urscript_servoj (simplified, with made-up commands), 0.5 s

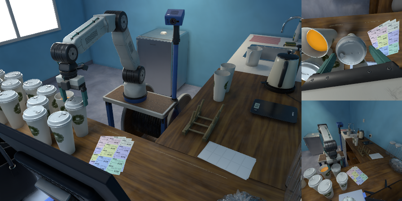R joints -10 20 81 0 79 0, 844 76 186, 0 0 -100, -17 99 0, 101. Camera 1416 825 689, -74 -45 -50, -51 86 -2
servoj([-0.1730, 0.3535, 1.4059, -0.0014, 1.3797, 0.0044])
rq_move(20)

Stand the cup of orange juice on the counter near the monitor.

servoj([-0.1396, 0.2054, 1.5530, 0.0010, 1.2408, 0.0028])
